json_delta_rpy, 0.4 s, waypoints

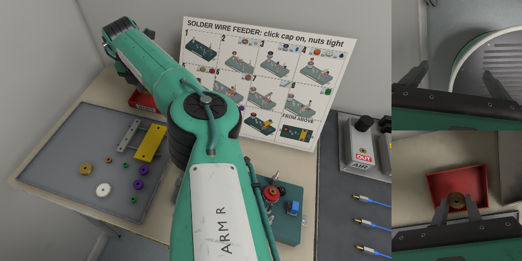R 758 106 924, 18 -2 -98, -10 -99 1, 34. L 185 247 432, 16 -1 -99, -20 -98 -2, 110. Camera 262 -185 1434, 58 16 -80, 22 -97 -3

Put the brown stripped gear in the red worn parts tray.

{"right": {"position": {"x": 0.5, "y": -0.4, "z": -22.8}, "grip": 0.00}, "left": {"rotation": {"roll": 0.1, "pitch": 0.0, "yaw": -0.1}}}
